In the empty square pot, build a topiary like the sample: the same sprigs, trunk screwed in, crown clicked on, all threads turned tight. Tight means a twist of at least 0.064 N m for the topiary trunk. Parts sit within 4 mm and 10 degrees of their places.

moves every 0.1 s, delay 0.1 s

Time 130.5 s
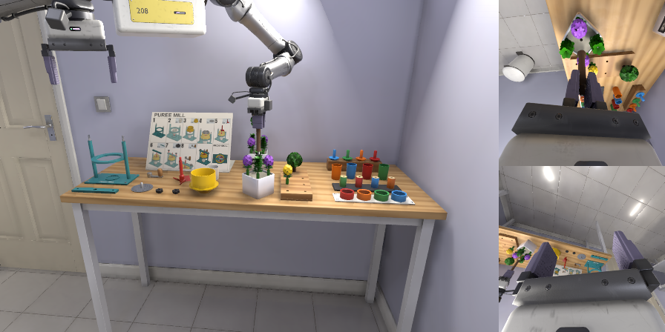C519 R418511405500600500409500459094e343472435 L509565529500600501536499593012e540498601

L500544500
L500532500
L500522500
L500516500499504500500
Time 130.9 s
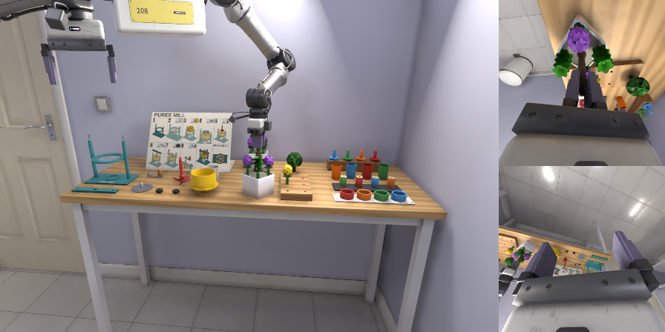C519 R418511405500600500409500459094e343472435 L509581529501600501536499593012e535504600

L500510500500523501500
L501505500500545500500e520489486
L501503500500557500500
L501503500500560500500
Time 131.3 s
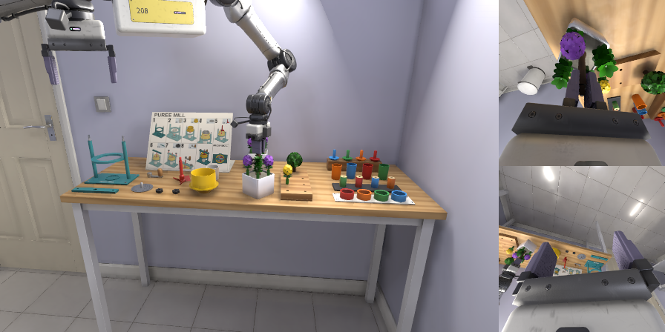C519 R419511405500600500409500459094e343472435 L509585529500600500570500571012e540501595

L501503500500560499500
L501503500500560499500
L501503500501560499500
L501503500501561499500
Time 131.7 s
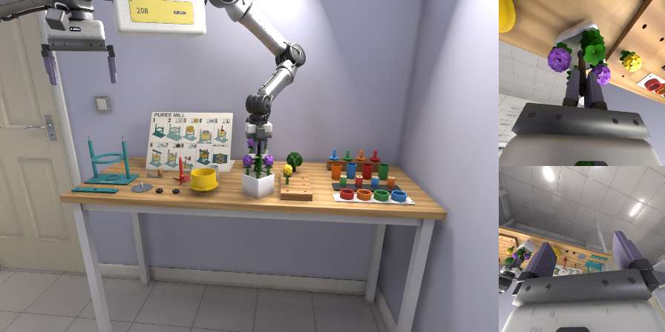C519 R419511405500600500409500459094e343472435 L509585529500600500600500496012e547497589

L501503500500561499500
L501503500500560499500
L501503500500560499500
L501503500500561499500
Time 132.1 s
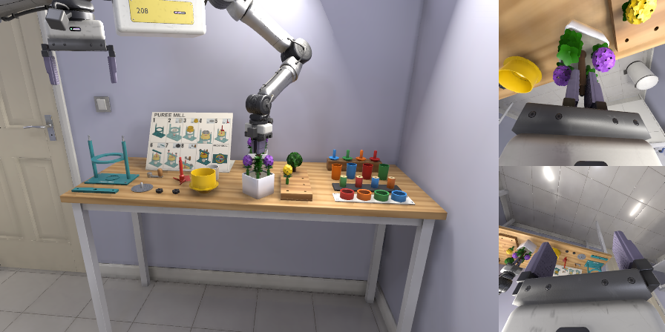C519 R419511405500600500409500459094e343472435 L509585529500600500563500422012e551493583

L501503500500561499500
L501503500500560499500
L501503500500560499500e509492482
L501503500500560499500
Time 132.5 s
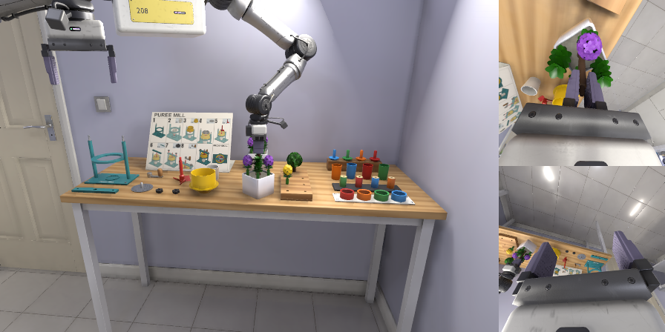C519 R419511405500600500409500459094e343472435 L509585529499600500484500401012e555490576

L501503500500560499500
L501503500500561499500
L501503500500561499500
L501503500500560500500
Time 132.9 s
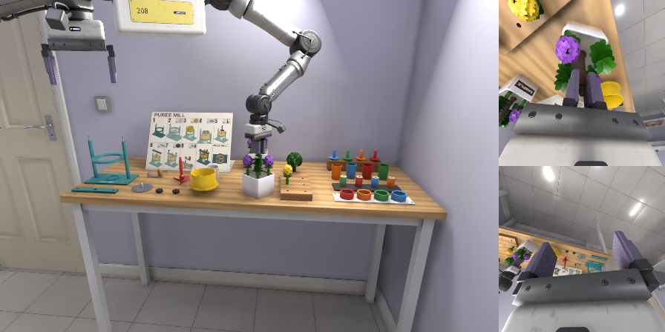C519 R419511405500600500409500459094e343472435 L509585529499600500415500447012e557486570

L501503500500560500500
L501503500500561499500
L501503500500561500500
L501503500500557500500
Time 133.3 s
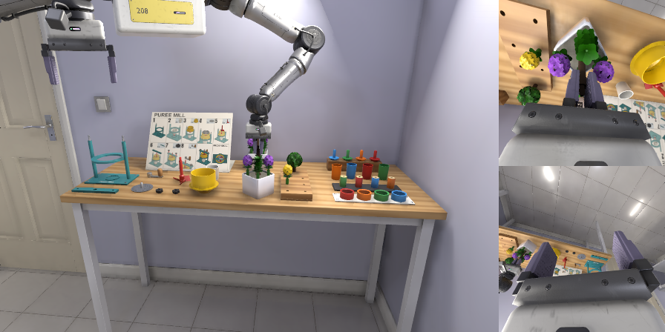C519 R419511405500600500409500459094e343472435 L509585529500600500404500528012e559483562

L501503500500537500500
hold
L501503500500503499500
hold
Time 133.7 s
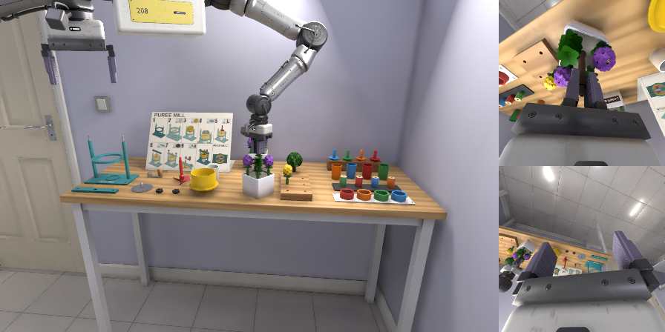C519 R418511405500600500409500459094e343472435 L509585529499600500424499565012e560481558

hold
L501503500500500500515
hold
hold
hold
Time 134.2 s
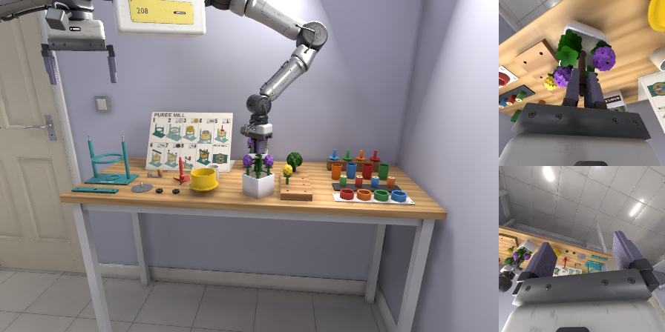C519 R418511405500600500409500459094e343472435 L509585529500600500425500566019e560482558

hold
hold
L500499500500495500500
L500499500500475500500
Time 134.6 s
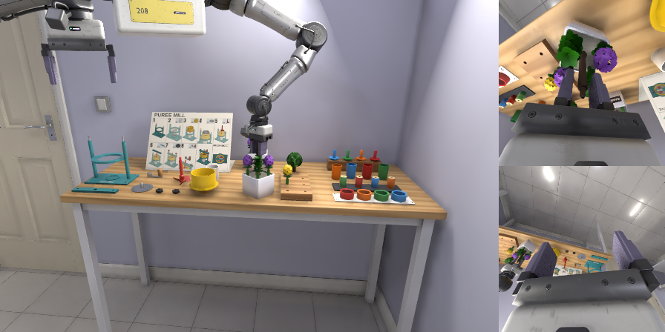C519 R418511405500600500409500459094e343472435 L509586529500600500425500566027e560482559

L500498501500453500500
L500498501500441500500
L500499500500439500500
L500500499500439500500
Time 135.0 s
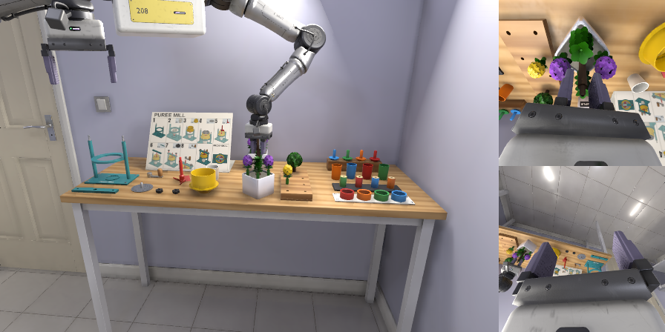C519 R418511405500600500409500459094e343472435 L509585529500600500400500507027e558485567

L500501500500438499500
L500500500500438499500
L500500500499438500500
L500500500499438500500e494507514
